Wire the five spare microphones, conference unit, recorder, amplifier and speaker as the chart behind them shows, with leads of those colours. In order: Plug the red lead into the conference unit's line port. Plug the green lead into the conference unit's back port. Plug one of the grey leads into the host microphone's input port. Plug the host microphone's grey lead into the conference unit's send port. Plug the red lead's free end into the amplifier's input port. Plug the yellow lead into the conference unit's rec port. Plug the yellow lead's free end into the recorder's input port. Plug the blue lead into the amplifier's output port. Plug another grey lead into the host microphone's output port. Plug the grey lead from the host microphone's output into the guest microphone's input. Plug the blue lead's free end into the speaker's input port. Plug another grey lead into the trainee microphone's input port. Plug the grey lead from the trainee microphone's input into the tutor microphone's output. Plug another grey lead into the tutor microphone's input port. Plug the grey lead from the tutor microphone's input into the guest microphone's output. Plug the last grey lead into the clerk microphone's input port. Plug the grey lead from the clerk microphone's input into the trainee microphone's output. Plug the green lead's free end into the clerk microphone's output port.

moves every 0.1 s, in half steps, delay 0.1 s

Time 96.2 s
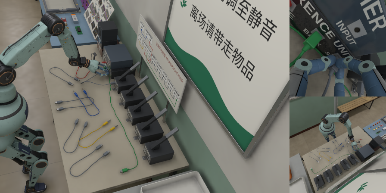C544 R474831649585548520542458420004t500488645i502502641m489511646e400722607

hold
hold
R502500500t500518490i485491488m524483483
R490496496t500506497i495497496m509494495
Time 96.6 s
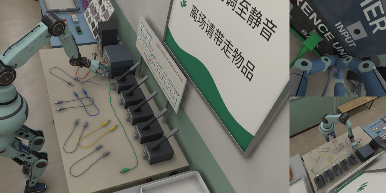C544 R475831649585548520542458419004t500488645i502502641m489511646e400722607

R478486494t500499500i501501500m499500500
R464474492500498500500t500497500i503502500m497501500
R438466502498484502500t500495500i507504502m495501500
R418470518498466504500t500491501i513507504m490502500
